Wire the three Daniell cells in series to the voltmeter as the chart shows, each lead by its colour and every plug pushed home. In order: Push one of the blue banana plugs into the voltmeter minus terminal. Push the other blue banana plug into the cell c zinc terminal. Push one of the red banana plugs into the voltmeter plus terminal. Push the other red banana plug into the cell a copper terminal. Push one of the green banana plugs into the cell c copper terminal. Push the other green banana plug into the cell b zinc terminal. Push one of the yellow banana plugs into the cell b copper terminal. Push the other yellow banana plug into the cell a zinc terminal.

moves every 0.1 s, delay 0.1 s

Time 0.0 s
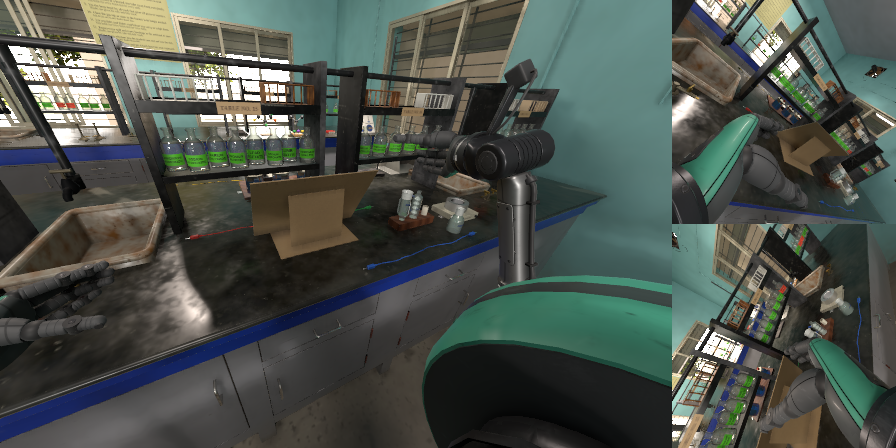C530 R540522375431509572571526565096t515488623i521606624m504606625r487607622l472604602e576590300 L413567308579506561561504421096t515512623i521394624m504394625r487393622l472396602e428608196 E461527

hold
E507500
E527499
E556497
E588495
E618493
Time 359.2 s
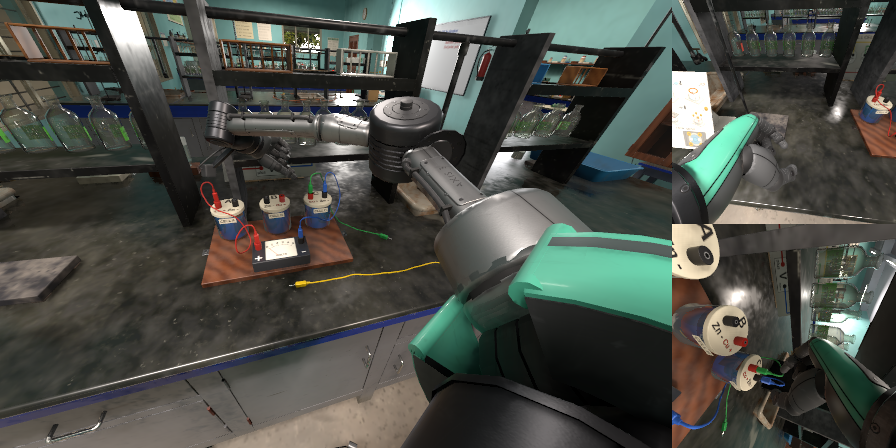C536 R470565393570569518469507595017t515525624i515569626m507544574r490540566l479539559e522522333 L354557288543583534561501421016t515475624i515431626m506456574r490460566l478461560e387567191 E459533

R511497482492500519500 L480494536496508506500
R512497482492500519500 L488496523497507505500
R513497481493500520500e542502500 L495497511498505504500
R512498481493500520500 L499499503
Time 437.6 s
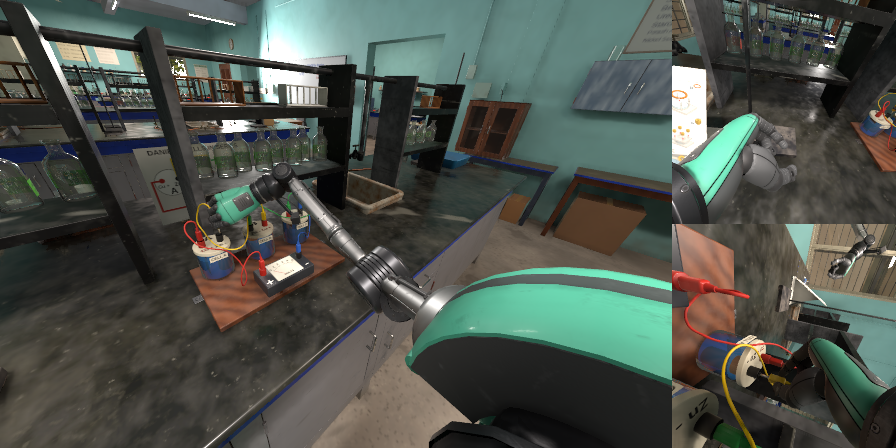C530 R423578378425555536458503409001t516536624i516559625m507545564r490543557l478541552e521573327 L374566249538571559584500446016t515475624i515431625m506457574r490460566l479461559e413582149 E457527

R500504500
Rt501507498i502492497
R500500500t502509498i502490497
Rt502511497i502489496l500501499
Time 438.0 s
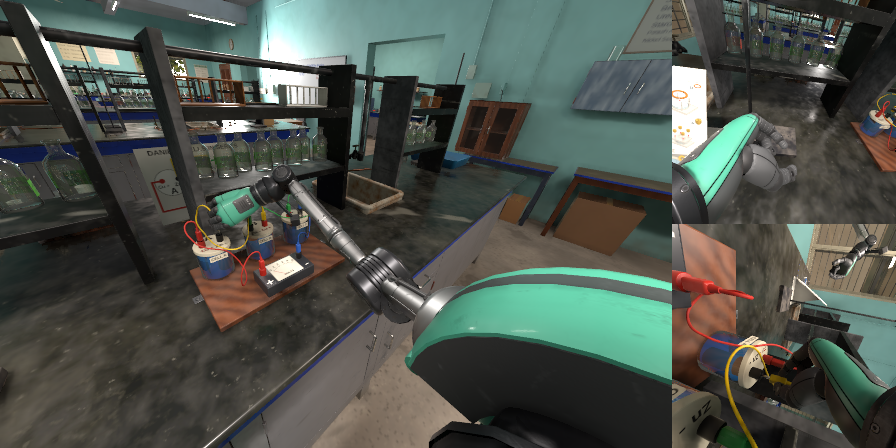C530 R423579378425555536458503409001t515536624i516559625m507545564r490543557l478541552e521574327 L374566249538571559584500446016t515475624i515431625m506457574r490460566l479461559e412582149 E457527

Rm500500499r500500499
hold
hold
hold
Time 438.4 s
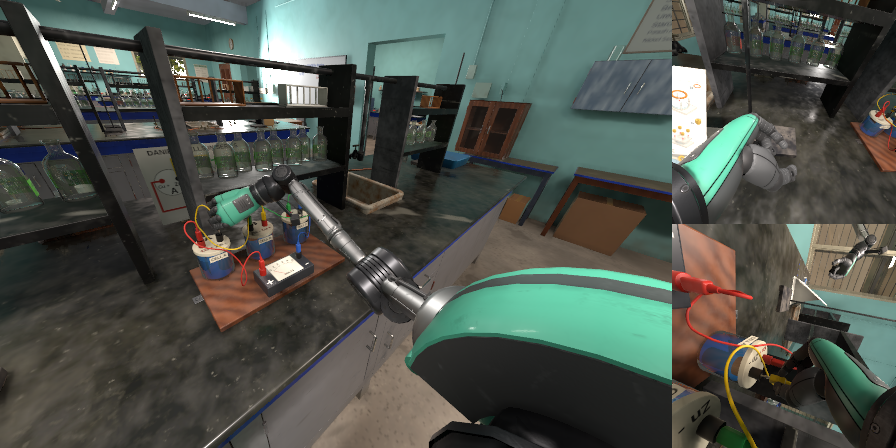C530 R423579378425555536458503409000t515536624i516558625m507545563r490543556l478542551e521573327 L374566249538571559584500446016t515475624i515431625m506457574r490460566l479461559e413582149 E457527

Rt502509498i501491497
R500499501t501506498i500493498
R500497500t502508498i501492498
R500496500499500501500t502507498i501493498m500500501
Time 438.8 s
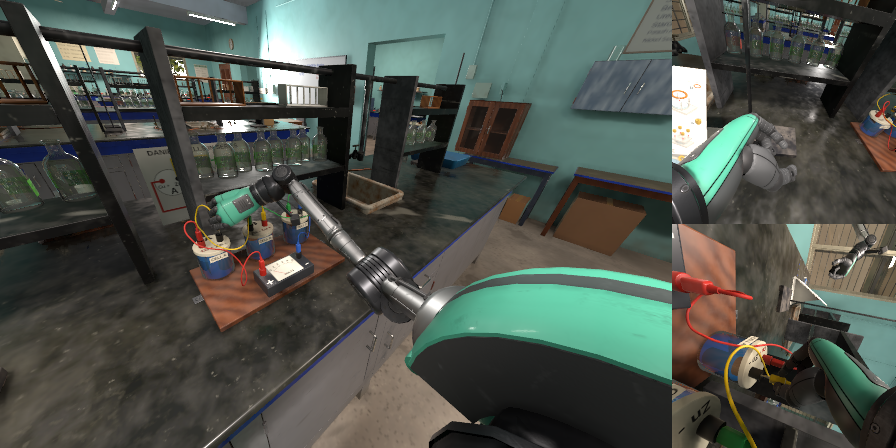C530 R423579378425555536458503409001t515536625i516558625m507545563r490543556l478542551e521573327 L374566249538571559584500446016t515475624i515431625m506457574r490460566l479461559e413582149 E457527

R499496500499500503500r500500501l501499501
R499499500499500503500t500507498
R499503500499500502500
R500504500
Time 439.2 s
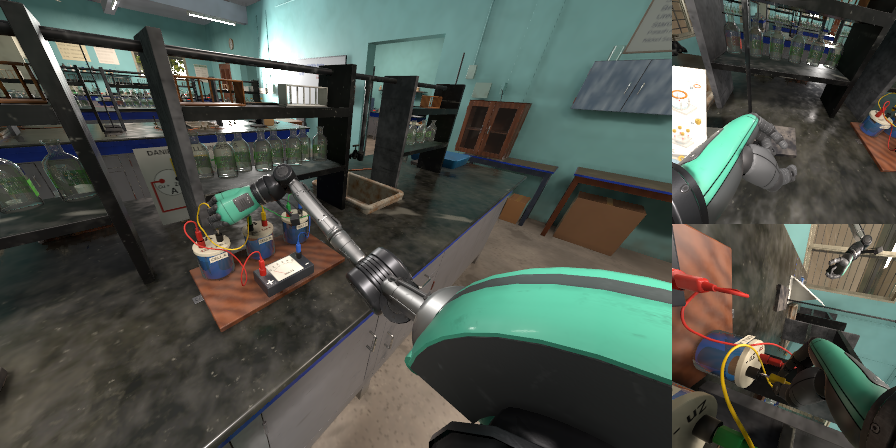C530 R423578378423553536458500409001t516536625i516559625m507545564r490543557l478541552e521574327 L374566249538571559584500446016t515475624i515431625m506457574r490460566l479461559e413582149 E457527

R500505500
hold
hold
R500500500
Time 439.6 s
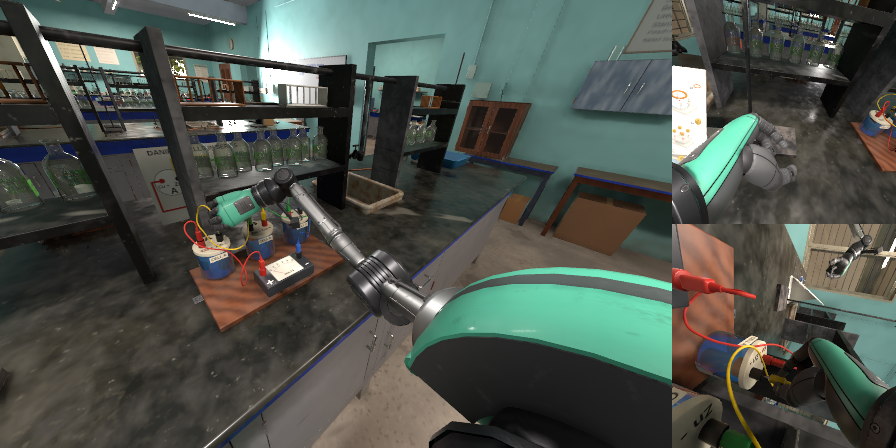C530 R423580378423553535458499409001t515536624i516559625m507545564r490543557l479541552e521574326 L374566249538571559584500446016t515475624i515431625m506457574r490460566l479461559e413582149 E457527

hold
hold
Rt502509497i502490496m500500501
Rt502514495i502485494
